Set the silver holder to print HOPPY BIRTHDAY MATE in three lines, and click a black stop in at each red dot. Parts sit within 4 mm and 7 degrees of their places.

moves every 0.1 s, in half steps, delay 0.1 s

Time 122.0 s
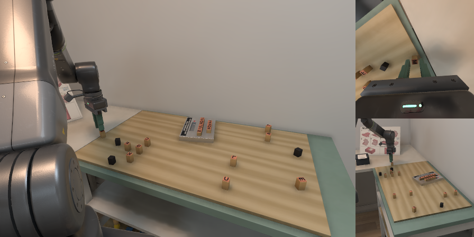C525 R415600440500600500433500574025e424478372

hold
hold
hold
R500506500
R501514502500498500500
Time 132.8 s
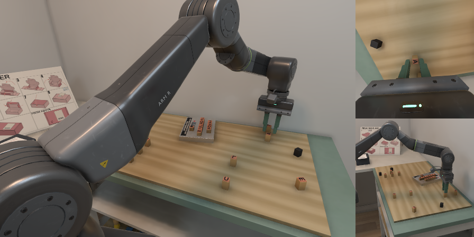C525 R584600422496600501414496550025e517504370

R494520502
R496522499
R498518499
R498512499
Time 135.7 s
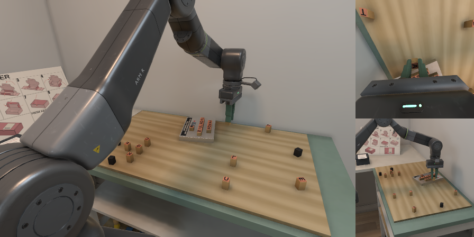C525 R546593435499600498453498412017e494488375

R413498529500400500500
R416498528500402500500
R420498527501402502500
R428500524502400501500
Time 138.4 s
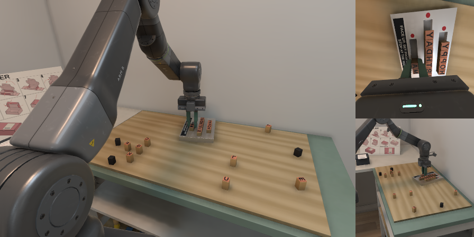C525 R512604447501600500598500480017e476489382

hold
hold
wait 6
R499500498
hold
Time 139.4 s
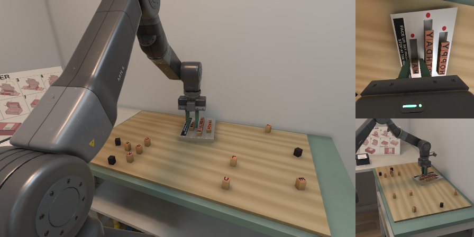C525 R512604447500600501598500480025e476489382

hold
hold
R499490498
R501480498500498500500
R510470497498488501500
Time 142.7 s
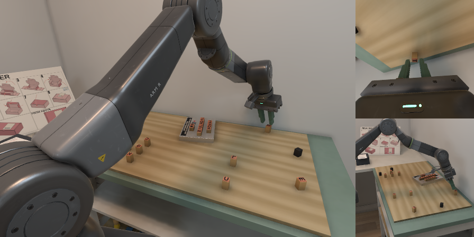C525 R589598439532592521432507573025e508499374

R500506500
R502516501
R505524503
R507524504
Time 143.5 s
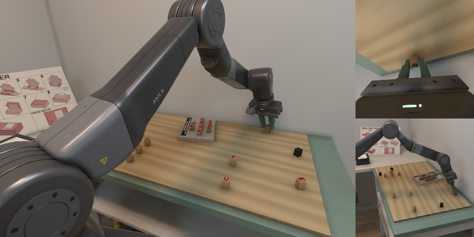C525 R591605440532592521432507573025e511505376

hold
R498496499500498500475
hold
hold
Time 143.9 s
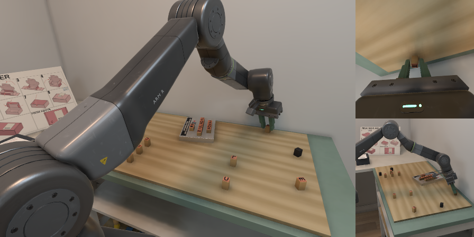C525 R591605440532593521432507573025e511505376

hold
hold
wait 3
R498486499
R498474499500502500500
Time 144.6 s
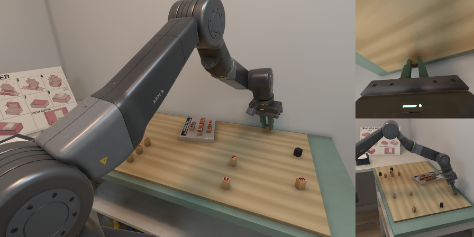C525 R591605440532593521432507573017e511505376

R493458498500506500500
R485450500500514500500
R461450504502540499500
R431460507502568501500
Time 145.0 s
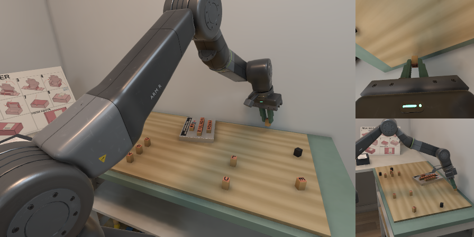C525 R589596440533593518438507578017e509501375

R401474512502584501500
R387490514501590502500
R381498515502594499500
R377500515502594499500
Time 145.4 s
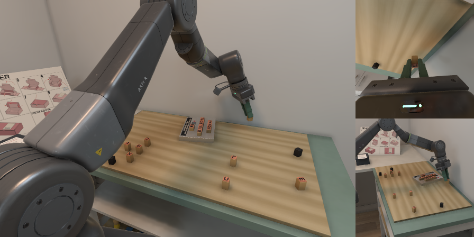C525 R568592443538593497496505600017e496496379

R375498515502594499500
R375498515502594501500
R375500515502594501500
R379500516502594499500
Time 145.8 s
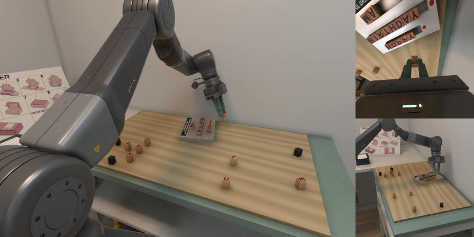C525 R541592447528593475561503579017e484500387

R390500515502594499500
R405504512502594499500
R428508510502594499500
R448514508500588500500
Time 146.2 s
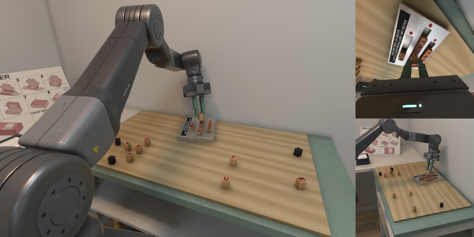C525 R519593450508593463598500522017e477505393

R468510504501564502500
R485506500501540502500
R494500500502518499500
R498500501502506499500
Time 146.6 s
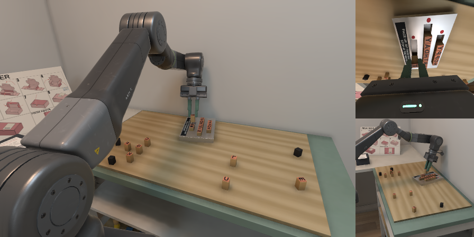C525 R513595451492593463598500480017e478509395

hold
hold
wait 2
R501498498
R501500498
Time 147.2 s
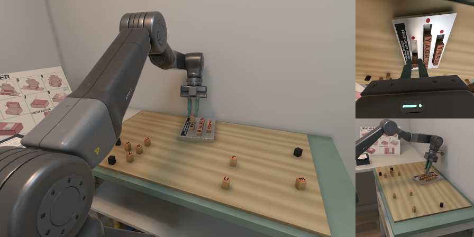C525 R513595451492593464598500480017e478509394

hold
hold
hold
R499506498
R499516498
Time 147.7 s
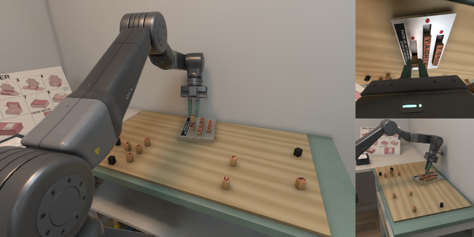C525 R513595451492593464598500480017e479509394

R499522498
R498524499
R497524497
R499522496
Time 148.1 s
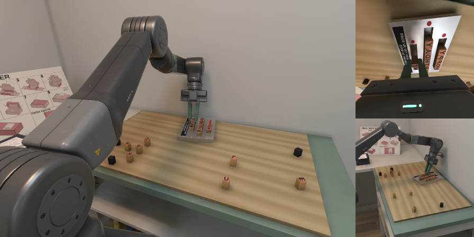C525 R513600451492593464598500480017e479511395

R499516496
R498512494
hold
hold
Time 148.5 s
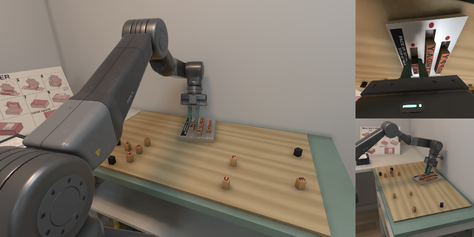C525 R513604451492593464598500480017e479513396

R499500498500500500510
R499500498500500500508
hold
hold
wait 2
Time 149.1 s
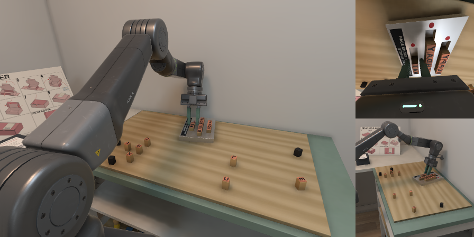C525 R513604451492593464598500480025e479513396

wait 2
R499490498
R499480496500502500500
R503470489500508500500
R512464478502518499500
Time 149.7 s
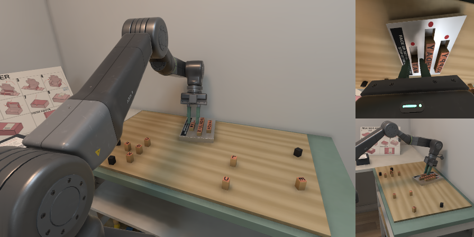C525 R513602451492593464598500479025e479512396

R531466453506542498500
R550476426509568495500
R565486405508586493500
R569494399508594493500
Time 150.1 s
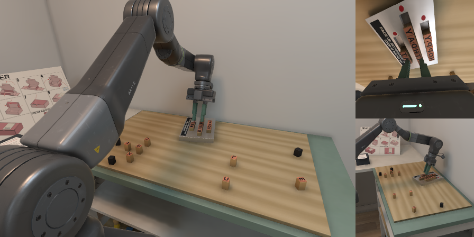C525 R520596441484594471587500451025e485500387

R573500396508596491500
R577500395507596488500
R577498395504596486500
R577498395502596487500
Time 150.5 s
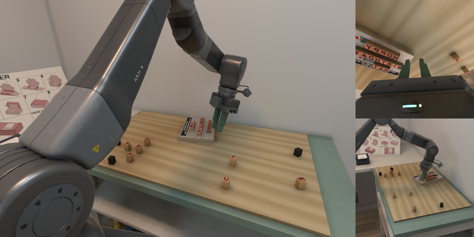C525 R536596419477597492533500406025e496485370

R578500394498596488500
R580498394496596487500
R580498392494596487500
R579498390493596490500
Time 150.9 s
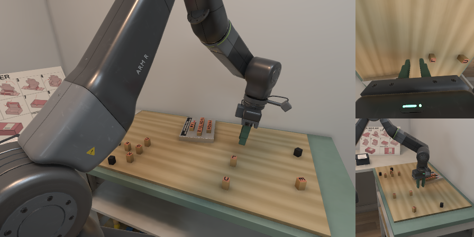C525 R553596397486599506462500407025e503476354

R577498391491594490500
R574500394489592491500
R563502405488582495500
R555504420491568497500
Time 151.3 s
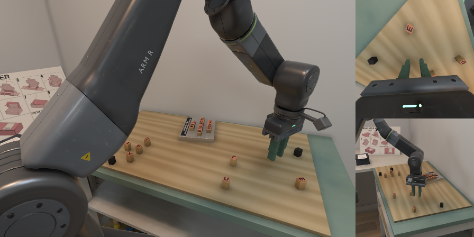C525 R570596373497600506411500454025e510474343

R540510440493552498500
R526516456493536498500
R513514475496520499500
R505508490498508499500
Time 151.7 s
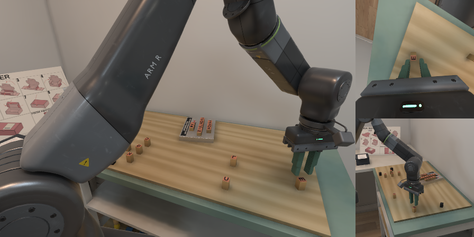C525 R580599359500600501400500494025e516476339

hold
R498500499500500500500
hold
hold
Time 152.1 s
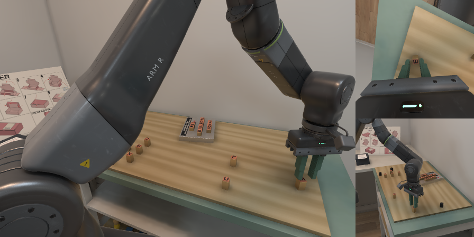C525 R581600358500600500400500498025e517477339

hold
hold
hold
R496498499
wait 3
R498504501
R496512501
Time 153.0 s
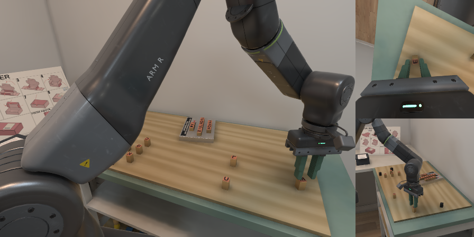C525 R581600358500600500400500498025e516477339

R496520501
R498524499
R498518499
R498510499
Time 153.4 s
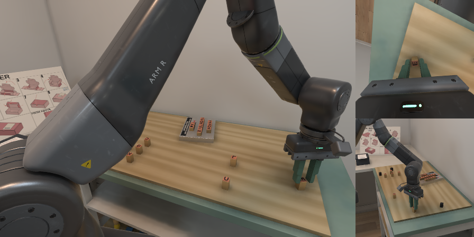C525 R580604358500600500400500498025e518479340

R498504499
hold
hold
R498498499500500500475
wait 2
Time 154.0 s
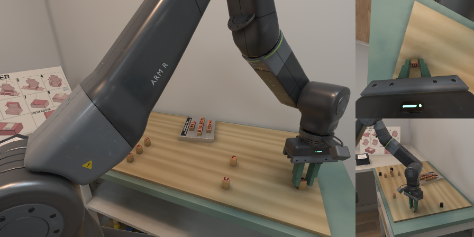C525 R580606358500600500400500498025e519480340

hold
hold
hold
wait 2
R498488499
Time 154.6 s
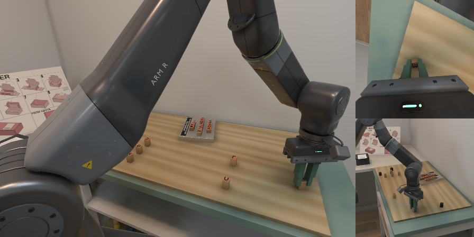C525 R580606358500600500400500498017e519480340

R498474501
R495460504500498500500
R489450512500490500500
R473450535500468500500
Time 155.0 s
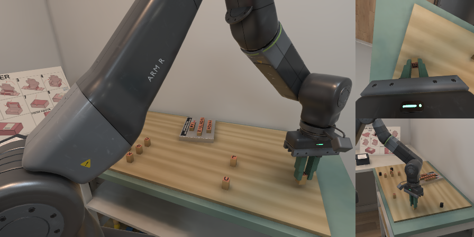C525 R580600359500600500400500496017e517477339

R453458565500442500500
R435476593500420500500
R425490609500408500500
R420498614502402499500
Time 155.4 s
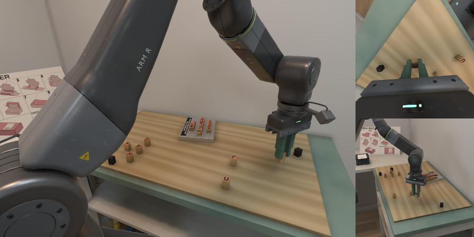C525 R569593375500600499413500451017e508473344

R420500614502400499500
R420498614500400500500
R420498615501400502500
R420498615501400502500
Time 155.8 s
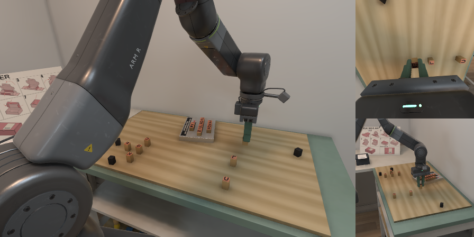C525 R552593400500600499470499405017e498473355

R420498615502400499500
R420498615502400499500
R420498613500400500500
R421500612501402502500
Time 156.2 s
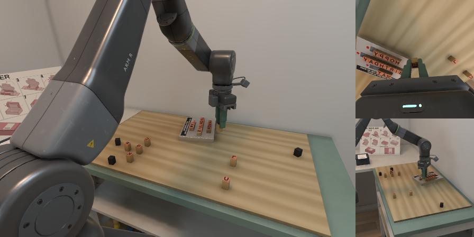C525 R535593425500600500543500410017e488478367

R425498609501406502500
R433500596502416499500
R443502580502428499500
R457508559500446500500
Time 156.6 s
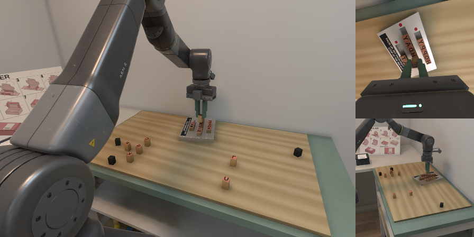C525 R520593448500600500590500456017e480485378

R471512540500462500500
R484510522502480501500
R492504509502492501500
R498500501500496500500
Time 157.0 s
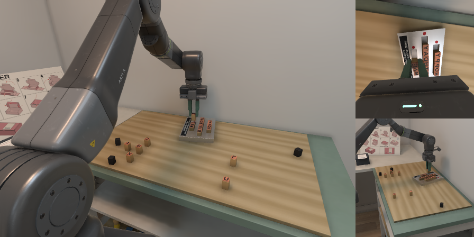C525 R514595456500600500598500479017e476491384

hold
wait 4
R501498498
hold
hold
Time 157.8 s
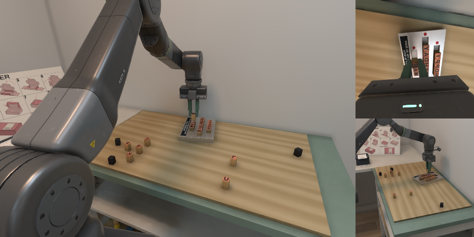C525 R515596456500600500598500480017e476491384

hold
R499506498
R499514496
R499522496
